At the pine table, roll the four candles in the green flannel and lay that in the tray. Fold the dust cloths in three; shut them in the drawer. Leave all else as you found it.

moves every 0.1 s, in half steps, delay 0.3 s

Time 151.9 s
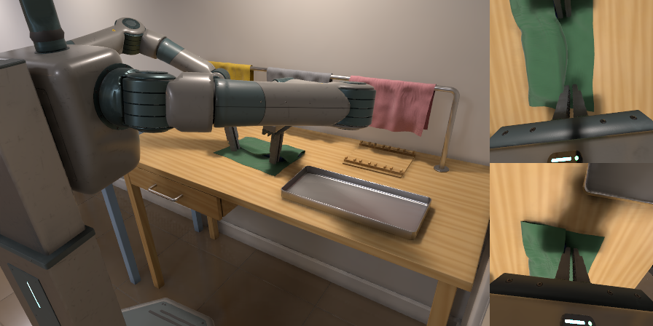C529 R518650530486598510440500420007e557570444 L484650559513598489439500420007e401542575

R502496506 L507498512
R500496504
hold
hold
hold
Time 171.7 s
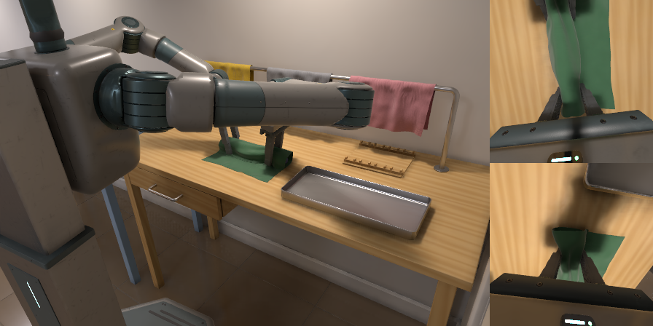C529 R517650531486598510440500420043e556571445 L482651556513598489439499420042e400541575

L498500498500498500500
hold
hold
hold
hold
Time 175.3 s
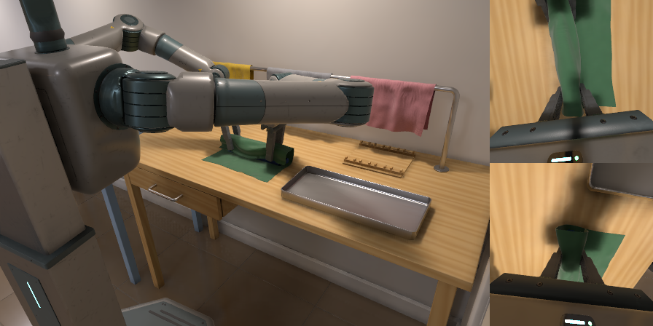C529 R518646533486598510440500420041e556569446 L484646559514599490440500420040e400539575

R500494500
L498496500
hold
hold
hold
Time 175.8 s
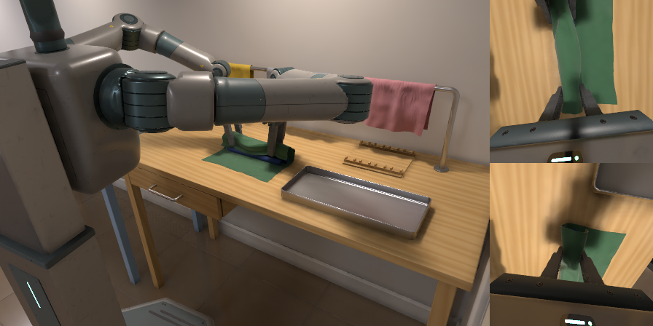C529 R519643535486599510440500420041e556568448 L486644561514599490440500420040e400539575

hold
hold
hold
hold
hold
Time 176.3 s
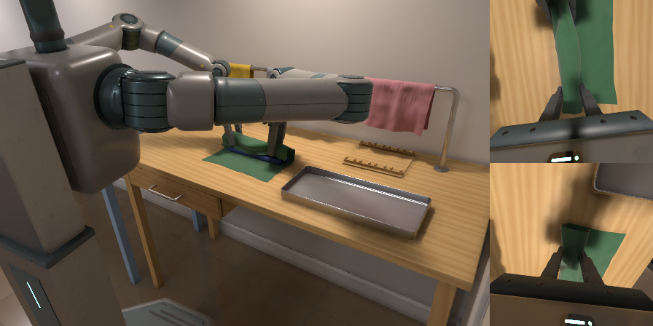C529 R520643535486599510440500420041e556568447 L486643561514598490440500420040e400539575

hold
hold
hold
hold
hold
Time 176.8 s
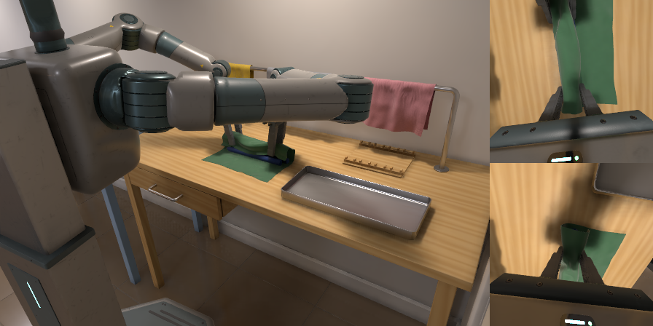C529 R520643535486599510440500420041e556568447 L486643561514598490440500420040e400539575

hold
R496498498500500500540 L496498498500500500540
R496498498500500500540 L496498496500500500540
R494500496500500500540 L494500494500500498539
R494500496500500500519 L494500494
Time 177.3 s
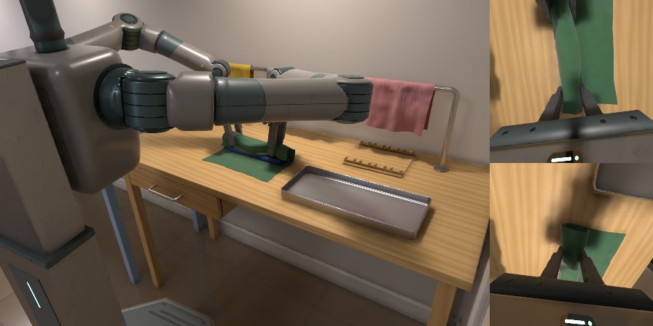C529 R520643535486599510440500420041e556568447 L486643561514598490440500420040e400539575

hold
L496498498500500500500
R498498498
hold
hold
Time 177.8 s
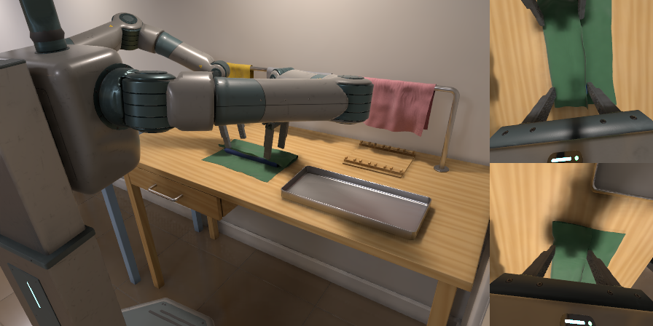C529 R519644534486598510440500420081e556568447 L485644560514598489440500420080e399539575

hold
hold
R494492492500500500496 L490494494500500500496
R487488483500500498500 L481488485
R478484467498500494500 L469484473504500504496
R472484453494500490496 L460484464508500510500
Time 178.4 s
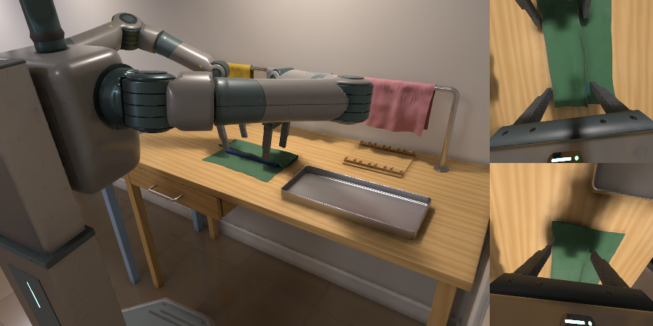C529 R519644534486598510440500420100e556568447 L485644560514598489440500420099e400539575

R467488446489500484500 L454488456511500516496
R465494442487500483496 L454494452513500517500
R463502444487500483500 L454502454513500517496
R463512446487500485496 L456512456511500516500
R468526455 L462526462507500512496
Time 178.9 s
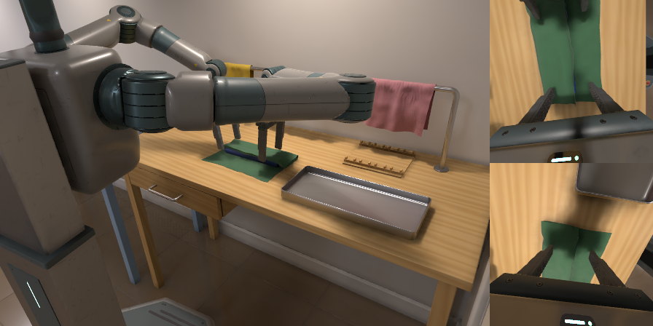C529 R515641526492599507440501420088e557566445 L478641554509599494440500420088e400533574

R474540465494500494496 L470538469504500506500e523508487
R485542479 L481542479502500502496
R492536490500500500496 L491538488
R496528492 L494528494498500500496
R496526494496500502496
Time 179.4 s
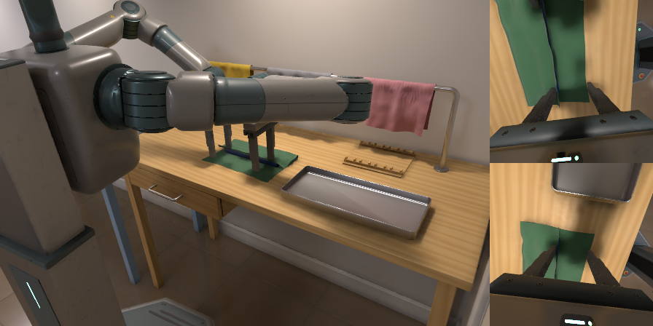C529 R509646517501600500440500420080e556568447 L471646546500600500440500420076e405529570

L496524498494502504496
R500524498492500504496
R498524494 L500508502496500502496
R496524490490498506496
L498496498500500500496
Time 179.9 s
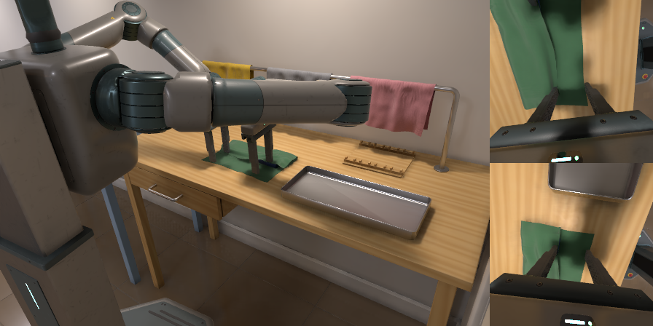C529 R508647517503600504439505421068e556569446 L470650545501600501440502420068e407530569

R494524490490498506496
L500498500500500500496
R496524490490500506496
R496524492 L500498502500500500496
R498524494490500506496 L500498504
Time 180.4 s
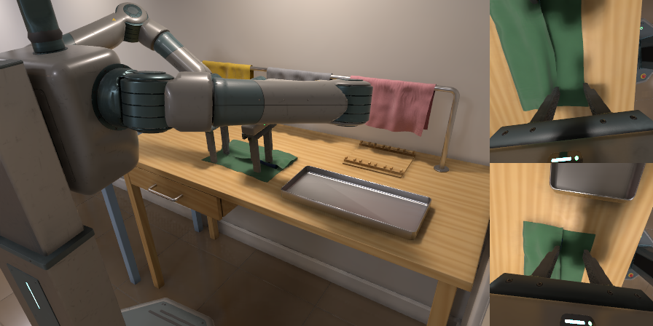C529 R509647517503600505440506420060e556569446 L470650545500600500440501420056e407531569

R500524496 L502498506500500500496
R502524500490498506496e497504512 L506498510
R504524504 L509500514500500500496
R506524506490500504496 L511500516
R504526504 L509500514
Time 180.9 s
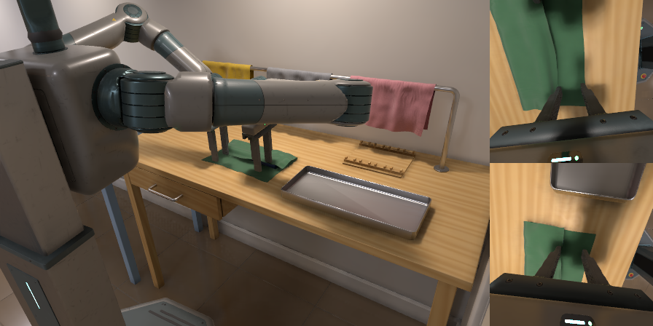C529 R509647517503600504440505420049e556569446 L471650545500600500440500420048e407531569

R504526504 L509498514
R506526506 L511498514
R506526506 L511500516
R506526506 L511500514
R504526504 L509500512
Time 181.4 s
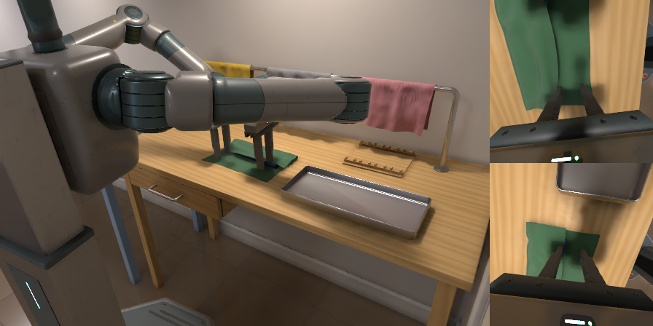C529 R511647520503600503440504420045e556568448 L473650548500600500440500420044e407533569

R502526502 L506498510
L502500506
hold
R494526494
hold
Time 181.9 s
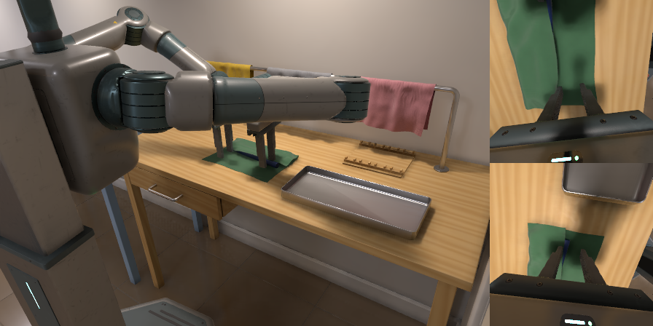C529 R513647522502600503440504420045e556568449 L475650550500600500440500420044e408534569

hold
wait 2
L500500502
L500500504
hold
hold
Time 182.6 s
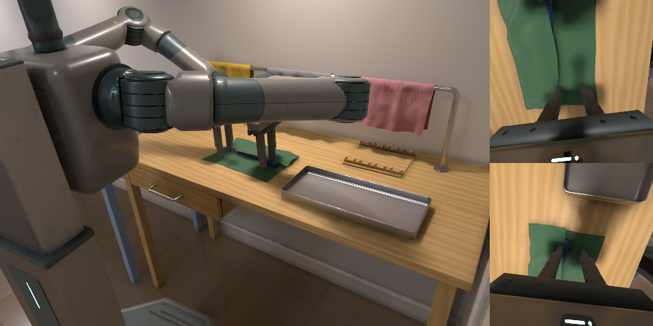C529 R513647522502600503439504421045e556568449 L475650551500600500440501420044e407534570

hold
hold
hold
hold
hold
hold
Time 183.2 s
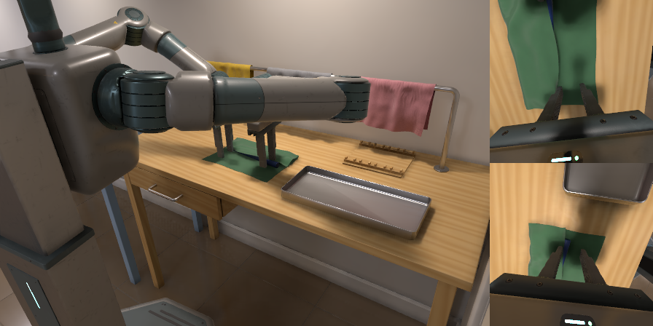C529 R513647522502600503439504421045e556568449 L475650551500600500440500420044e407534570

hold
hold
hold
R494510492
R494496492
R496486492
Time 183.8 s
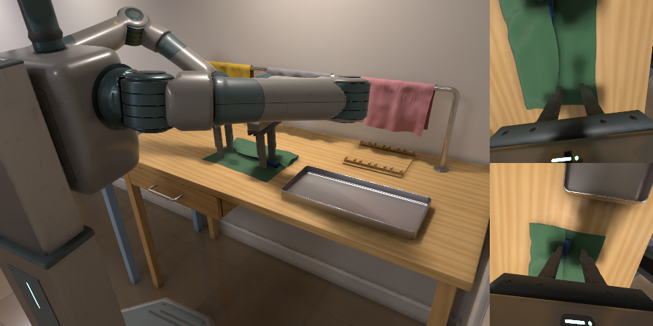C529 R513647522502600503439504421045e556568449 L475650551500600500440500420044e407534570

R496478492
R485474483
R475480471
R468494461
R470510461 L498500498
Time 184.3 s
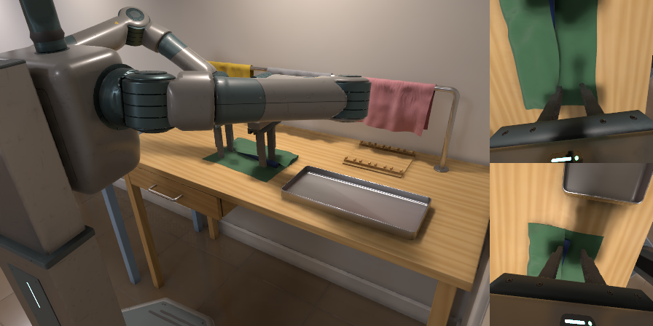C529 R512646521501600501440501420045e556567449 L475650551500600500440500420044e407534570

R479524473
R487534485
R496532496
R500528502
R504516508
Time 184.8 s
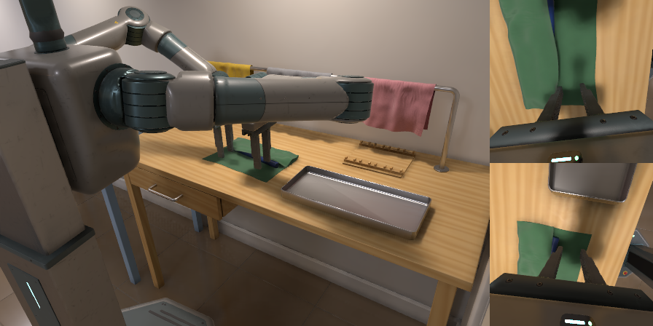C529 R508645515501600500440500420045e556568447 L475650551500600500440500420044e407534570

R509506514e498496510
R511500517
R511498519
R511498517
R511498517
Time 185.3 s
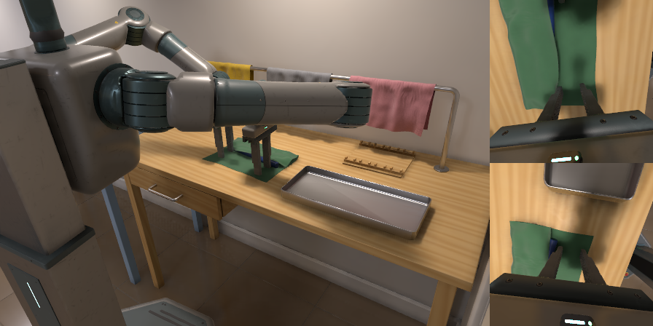C529 R508650516500600500440500420045e556570447 L475650551500600500440500420044e407534570

R511498516
R509498516
hold
hold
hold
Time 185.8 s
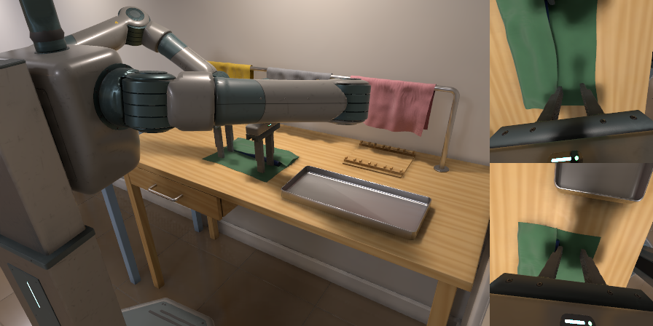C529 R511650519500600500440500420045e555569449 L475650551500600500440500420044e407534570

hold
hold
R496490494 L494490494
R492478490 L492478490
R496460494 L496460494
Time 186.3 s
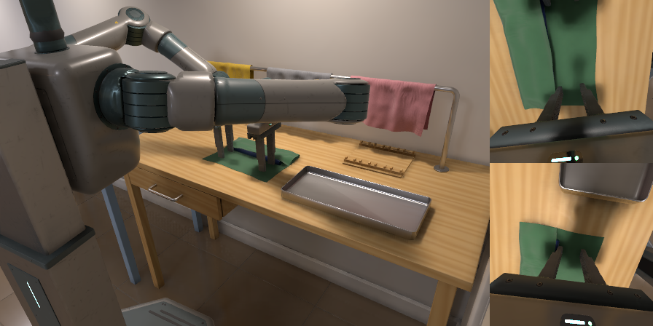C529 R512650521500600500440500420045e555569450 L475650551500600500440500420044e407534570

R502450504 L504450504
R517454521 L519456523
R530470537 L532468541
R538484550 L540486550
R543494556 L543496554
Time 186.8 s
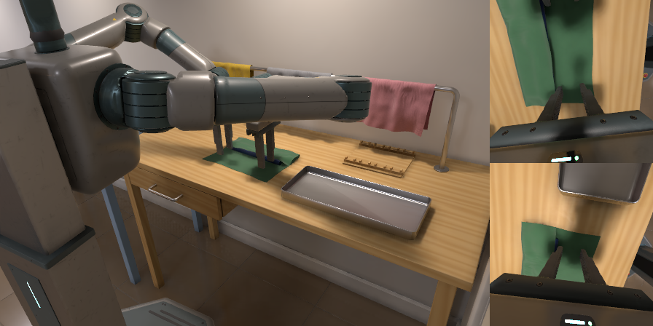C529 R511645520500600500440500420045e556567449 L475645550500600501440501420044e406531570

R543504554 L543506554
R538512548 L540512548
R528522537 L530522537e524542491
R517526523502500500500 L517526521e522534491
R506520510 L506520510e512520493
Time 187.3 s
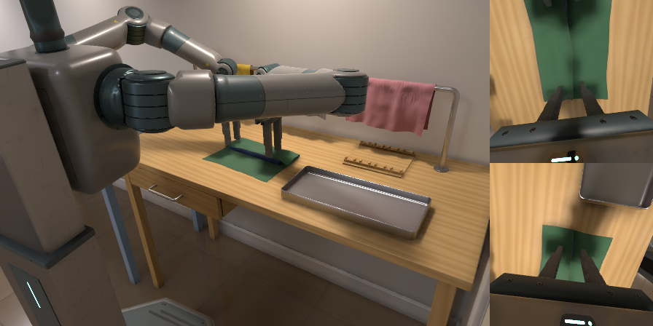C529 R519642530500600500440500420045e555565453 L483642560500600500440500420044e408534569

hold
R498502500 L498500500
hold
hold
hold
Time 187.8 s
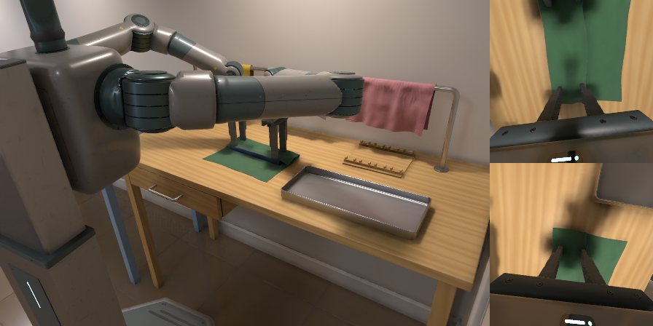C529 R523646535500600500440500420045e554568456 L488646565500600500440500420044e411539568

R496498498500500500497
R496498496500500500490 L496500496
R492498494 L492500494
R489500488500500500509e500498500 L487500489
R483500483e502496496 L483500483
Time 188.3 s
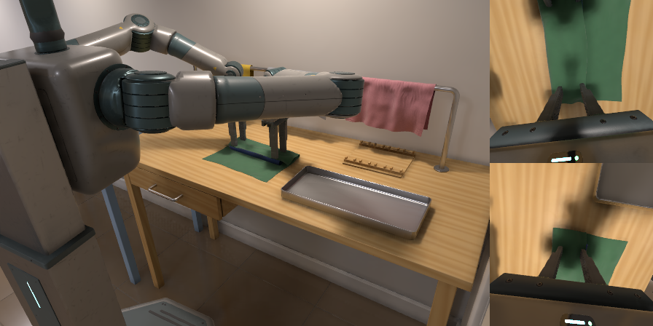C529 R523646535500600500440500420042e554568456 L487646565500600500440500420044e411539568

R481498479 L481500479
R479498477 L479500477
R481498475 L479498477
R481500475 L479498477
R479500475 L479498475
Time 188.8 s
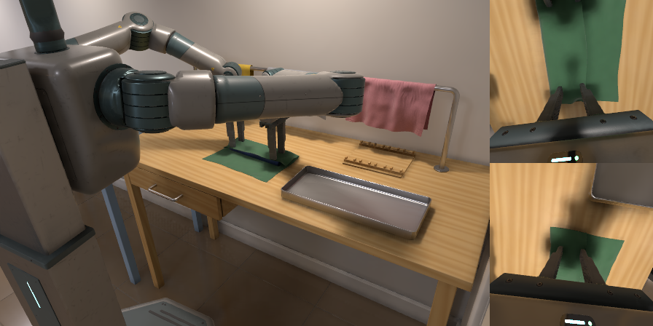C529 R521646532500600500440500420044e554567455 L485646563500600500440500420044e410538568

R479498477 L479498475
R479498477 L477498475
R479498475 L477498477
R479498475 L479498477
R479498475 L479500477
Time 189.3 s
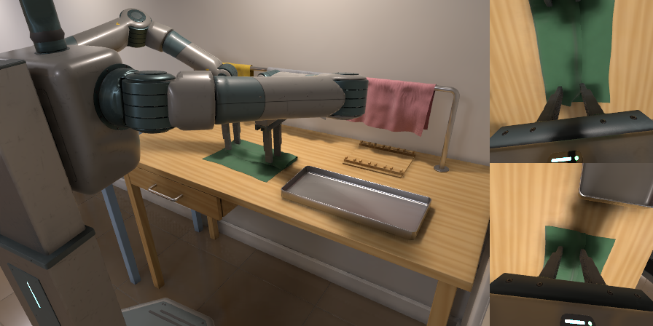C529 R518646527500600500440500420044e555567452 L482646558500600501440501420044e409535569

R479498477 L479500475498500500500
R479498477 L479500475
R479498477 L479498475
R479498475 L479498477
R479498475 L479498477
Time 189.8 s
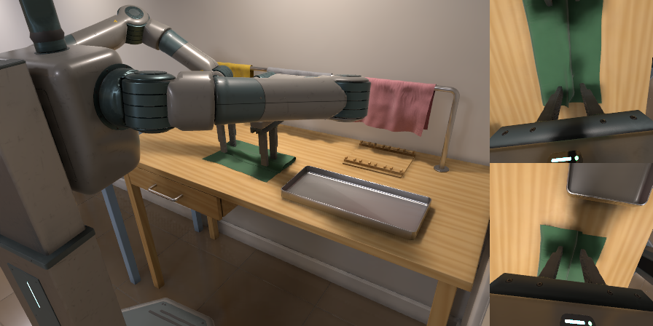C529 R514646523500600500440500420044e556568449 L478646553500600501440501420044e407533569

R479498475 L479498477
R479498475 L477498475
R479500475 L477500475e502488496
R481500477 L479502477e504492496
R483502481 L483502481
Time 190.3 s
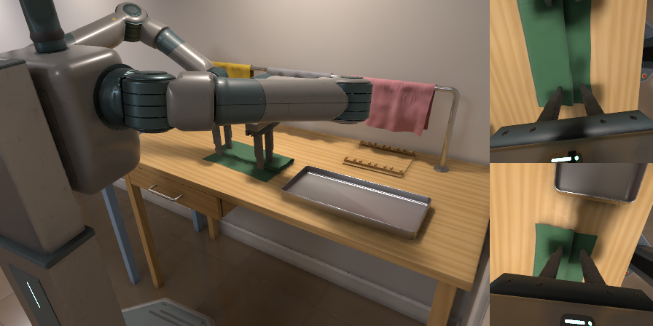C529 R510646518500600500440500420044e556568447 L474646549501600500440500420044e406531570

R487502487 L487502487
hold
R496502496
hold
hold
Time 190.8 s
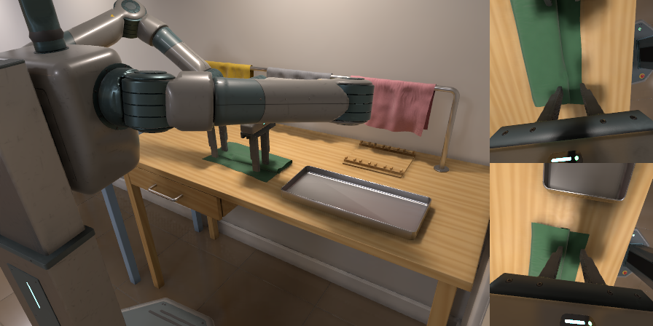C529 R506646514500600501440501420044e556568446 L470646544501600500440501420044e406528569

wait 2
R500492502498508500500 L506490504500508500500
R502482508500516500500 L514480507500516500500
R509474518500516500500 L523474517
R515472525 L523474525
R513480521 L515480519
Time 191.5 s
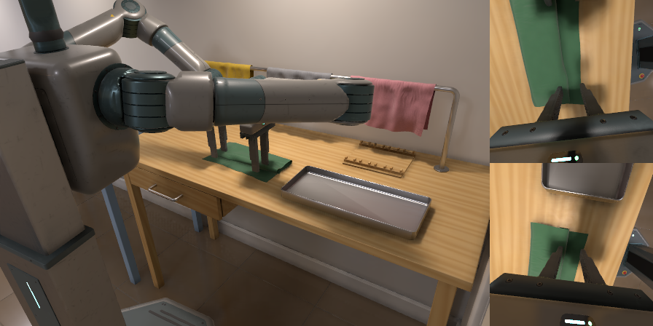C529 R506646513500600500439500420044e556568446 L470646544501600500439501421044e406528569

R509488512 L507488512
L500496502500502500500
L500498500
hold
hold
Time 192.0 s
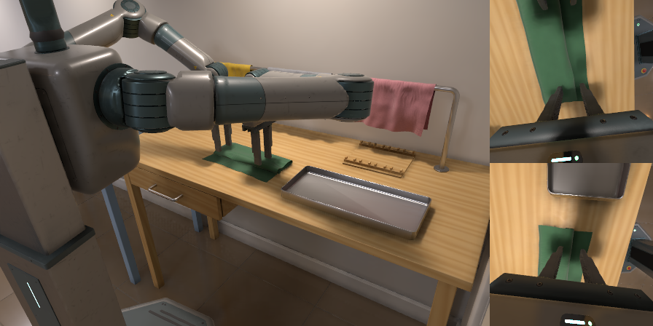C529 R509642517500600500434500425044e556566447 L474642548500600500434500425044e406528569

R511498514500500500540 L509496514500500500540
R521496527500500500540e497492516 L521494529500500500540
R532494539500500500540 L532494539500500500539
R532496539500500498520 L532498539
R528498533 L528500531
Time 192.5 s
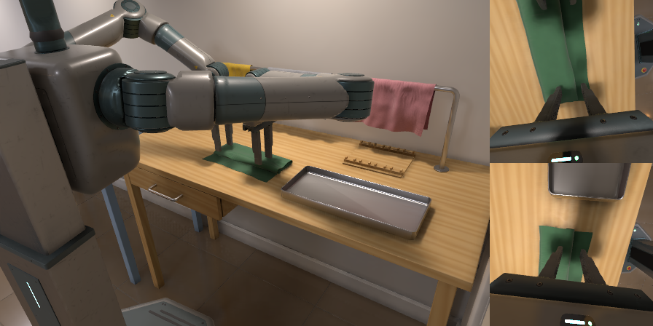C529 R509642517500600500434500425058e556566447 L475642548500600500434500425064e406528569

R519500525 L519500523
R511502514 L511502514
R502506506 L502506506
R498514500500500500500 L498514500
R498520500 L498520500
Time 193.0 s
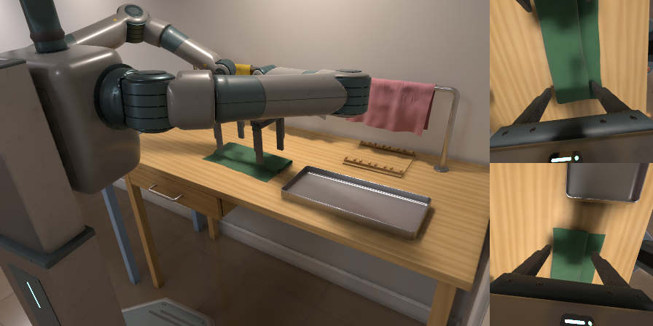C529 R516642525500600500434500425104e556565451 L481642556500600500434500425103e408532569

R498522500 L498524498
R498524500 L498524498
R498522498 L498522498
R498520498 L498520500
R498516498 L498518500
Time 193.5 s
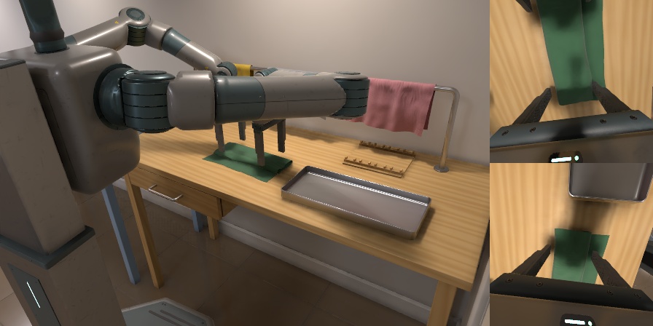C529 R516645526500600500434500425104e555567451 L482645556500600500434500425103e409535569

R498514500 L498514500
L496508500
hold
L496500498
hold
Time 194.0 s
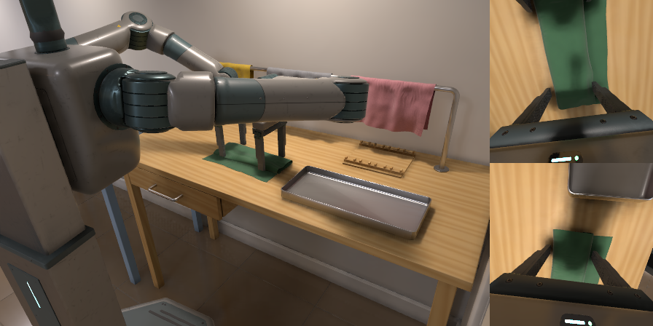C529 R516649525500600500434500425104e555569451 L482649556500600500434500425103e409538569

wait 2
L498498500
R496498498500500500496 L498498500500500500496
hold
R496498500500500500496 L498498498500500500496
R498498500
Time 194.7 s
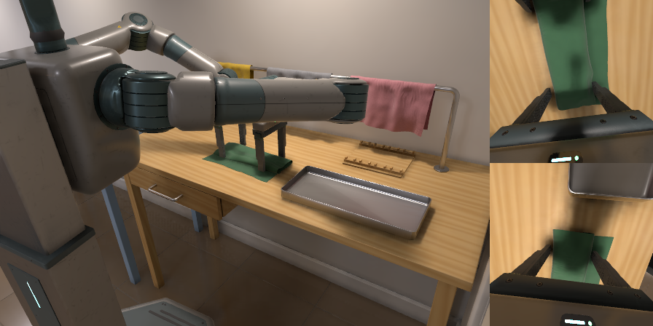C529 R517650526500600500434500425104e555569451 L482650556500600500434500425103e409538569

R498498500500500500496 L498498500500500500496
hold
R498498498500500500496 L498498500500500498496
hold
R498498498500500500496 L498498498500500498496
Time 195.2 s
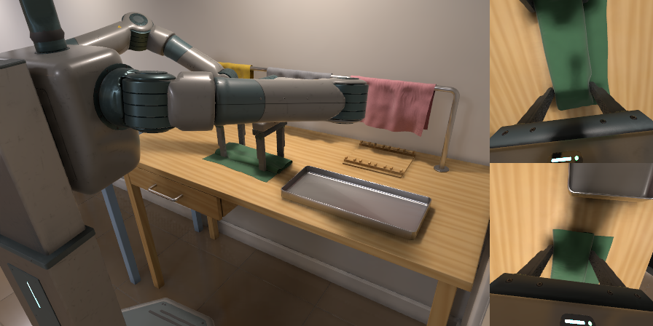C529 R516650526500600500434500425092e555569451 L482650556500600500434500425092e410539569

hold
R498496500500500500496 L498498498500500500496
hold
R498496500500500498496 L496498500500500500496
hold
